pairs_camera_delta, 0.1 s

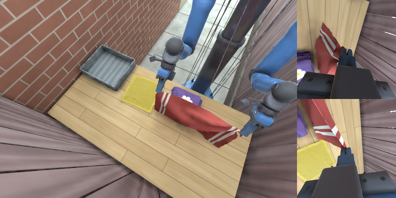R 54 -47 710, -26 80 55, -42 42 -81, 2. L 431 150 617, -26 79 55, -43 42 -80, 2. Base. Camera 977, -3 -41 -91

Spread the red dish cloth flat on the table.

R: position x=-4 y=+11 z=+8 rotation rx=+0.8 ry=+0.4 rz=-0.2 grip=+3 | L: position x=-3 y=+11 z=+8 rotation rx=+0.4 ry=+0.2 rz=-0.1 grip=+2 | base forward=+0 left=+0 turn_left=+0.0
